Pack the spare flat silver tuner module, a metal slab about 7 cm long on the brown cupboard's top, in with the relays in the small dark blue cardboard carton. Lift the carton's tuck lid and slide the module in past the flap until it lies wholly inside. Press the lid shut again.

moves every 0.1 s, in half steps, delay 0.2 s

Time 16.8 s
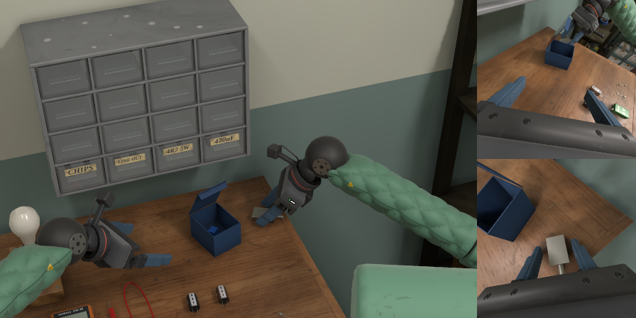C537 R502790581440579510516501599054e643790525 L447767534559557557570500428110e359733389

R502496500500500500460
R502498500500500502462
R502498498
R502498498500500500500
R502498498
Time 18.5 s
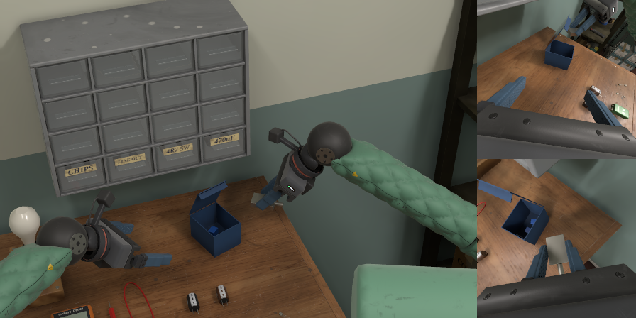C537 R502774575439578514523500597033e642785527 L447767534559557557570500428110e359733389

R471474436500540504500
R468482450500540504500
R462492467502540504500
R457498481502538502500
R455504493502536502500
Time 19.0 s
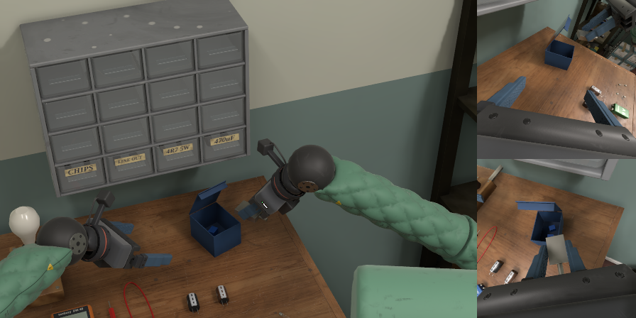C537 R494766557446576537557500582033e634786529 L447767534559557557570500428110e359733389

R462508501502532502500
R470506502502524502500
R482502503502516502500
R494498500500508502500
R500498500
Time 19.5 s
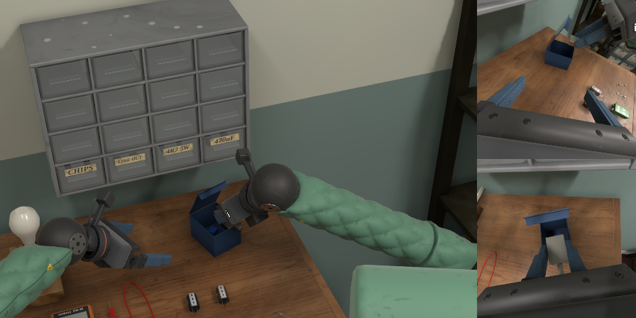C537 R484768556457575551577500564033e618788531 L447767534559557557570500428110e359733389

hold
hold
R491500513502500500500
R478506528
R470516536500502500500
R472526534500502500500
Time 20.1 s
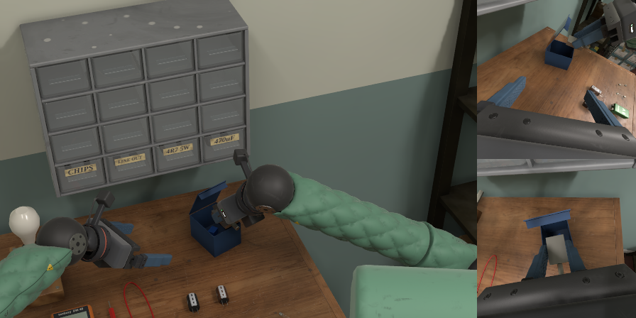C537 R483769557458574552578500562033e615788531 L447767534559557558570500428110e359733389

R483536521
R495544508
R502544502
R502536500
R502530498
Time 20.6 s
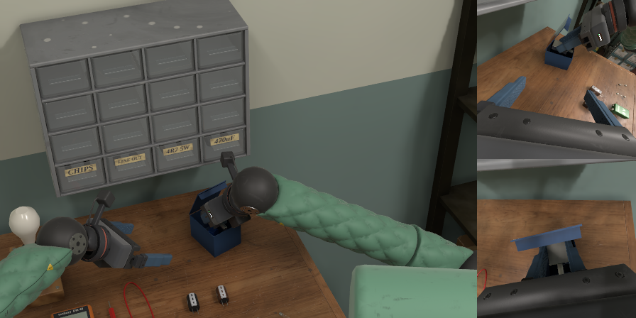C537 R476777565459574553579500561033e612790530 L447767534559557557570500428110e359733389

R502524498
R502512500
hold
R502498498
hold
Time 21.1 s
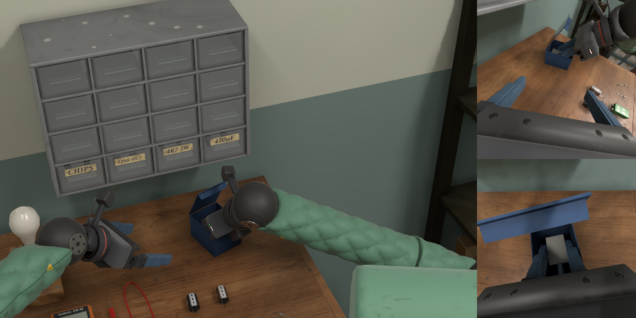C537 R476785565459574553579500561033e614794528 L447767534559557557570500428110e359733389

R502498498500500500510
hold
R502494498
R504484498500500500497
R504472498
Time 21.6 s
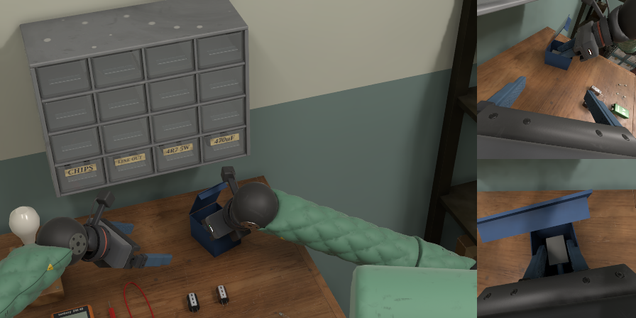C537 R476785565459574553579500561039e614794528 L447767534559557557570500428110e359733389

R504456498
R504446496
R511436487498500498500
R522432474494500496500
R531434462489500493500
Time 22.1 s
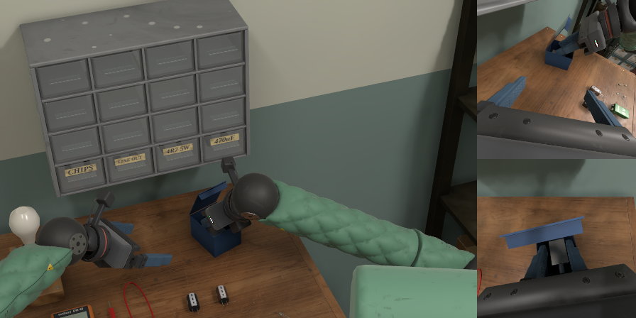C537 R477778564459574553579500561036e613791530 L447767534559557557570500428110e359733389

R537444455487500491500e499458518
R531458462489500491500e510448521
R524472474492500495500e509458515
R511486487496500496500
R506494496
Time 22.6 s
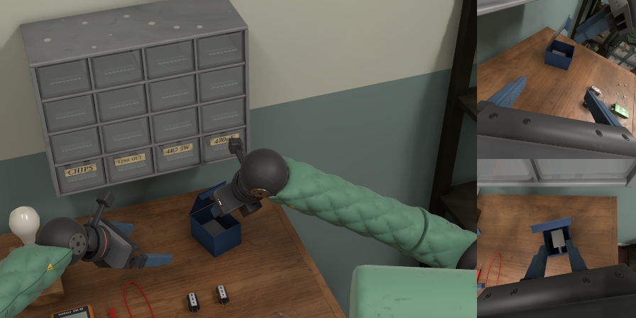C537 R483764556464580547579500561036e613780535 L447767534559557557570500428110e359733389

hold
R502496498
hold
hold
hold
R504496500
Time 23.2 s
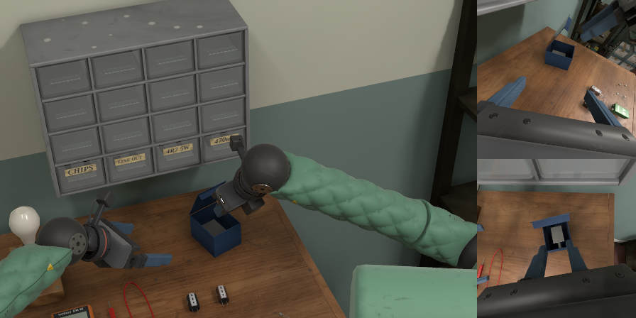C537 R484762554465582546579500561036e614777536 L447767534559557557570500428110e359733389

hold
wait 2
R500490500504500504464
R498482502511500509500
R498470504519498517500
R497462508523498520500
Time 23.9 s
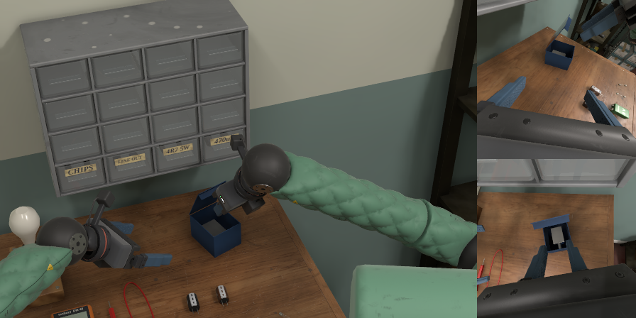C537 R484761554464580547579500561030e614777536 L447767534559557557570500428110e359733389

R495460508525498520500
R491464511523498518500
R483472521519498515500
R474478536513500511500
R467488544
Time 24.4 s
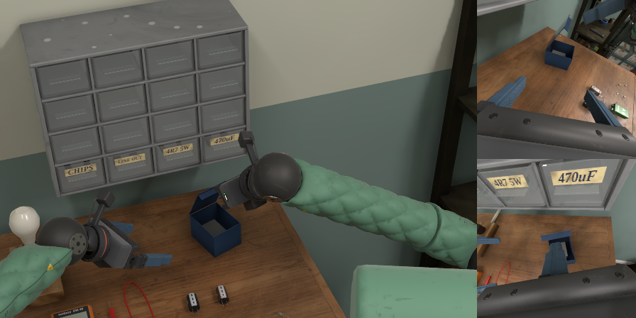C537 R482753557452563560578500563000e618778535 L447767534559557557570500428110e359733389

R467498540502500504500
R480514525
R497528508
R515536485
R528542468
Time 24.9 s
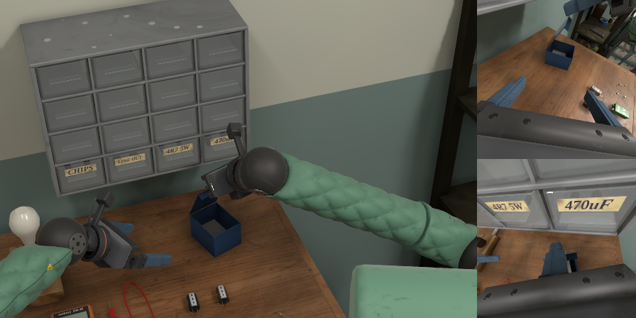C537 R475754566449559563578500563000e614778535 L447767534559557557570500428110e359733389

R533548460
R530552464
R522548474
R515540483
R509528491
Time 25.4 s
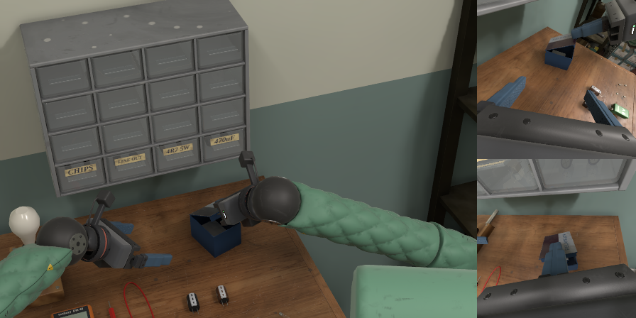C537 R481764559449559563578501563000e622786531 L447767534559557558570500428110e359733389

R508522493
R506516496
R504514496
R502512498
R502510498
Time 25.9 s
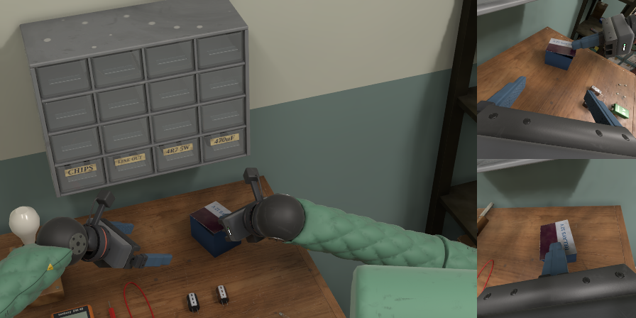C537 R483772557449559563578501563000e625791528 L447767534559557557570500428110e359733389

hold
hold
hold
R506482496
R511466489500500498540
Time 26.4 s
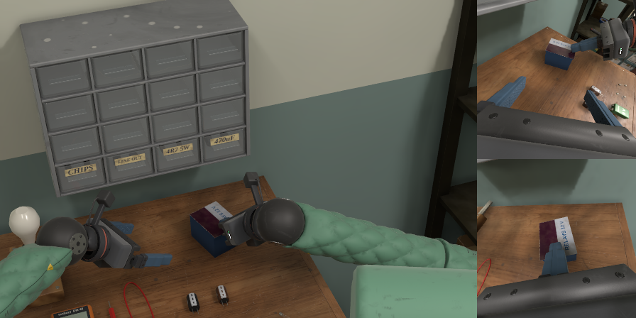C537 R483775557449559563578501563000e626792528 L447767534559557557570500428110e359733389

R520444477493500492540
R532430464485500487540
R539422455479500481540e478440530
R541422451475500480540e476432532
R539428453477500482540e488414533
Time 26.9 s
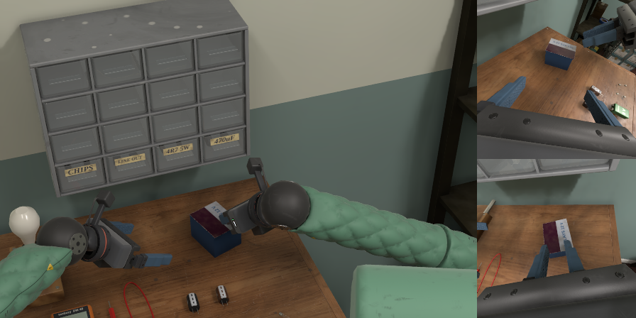C537 R487764551453566559578500563040e624787531 L447767534559557557570500428110e359733389

R535438457479500483540e506394534
R528452470485500487521e512408525
R519468481489500491500e507440516
R509484489
hold
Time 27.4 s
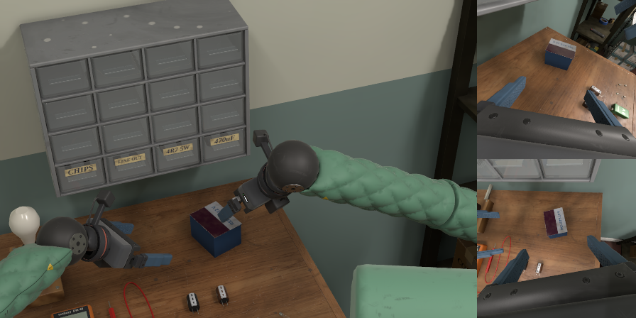C537 R495749542463580547578499563110e624764539 L447767534559557557570500428110e359733389

R502496498498500500500
R502498498
hold
hold
hold
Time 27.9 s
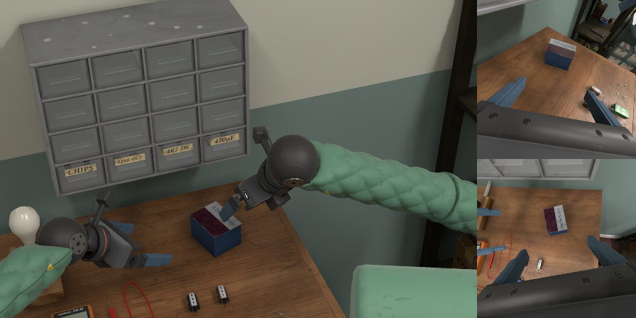C537 R495748541464582545578500563110e624760540 L447767534559557557570500428110e359733389

hold
hold
hold
hold
hold
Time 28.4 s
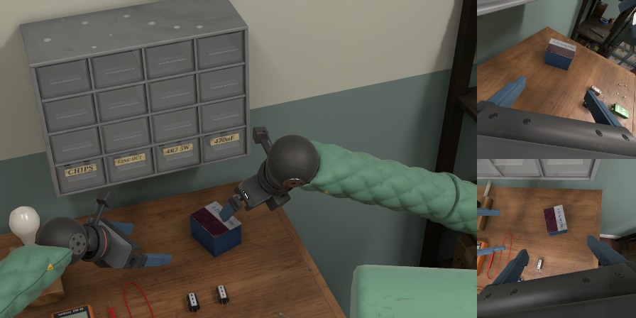C537 R495748541464582545578500563110e624760540 L447767534559557557570500428110e359733389

hold
hold
hold
hold
hold
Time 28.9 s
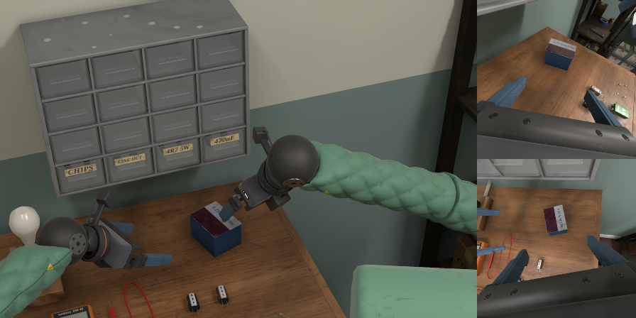C537 R495748541464582545578500563110e624760540 L447767534559557557570500428110e359733389

done
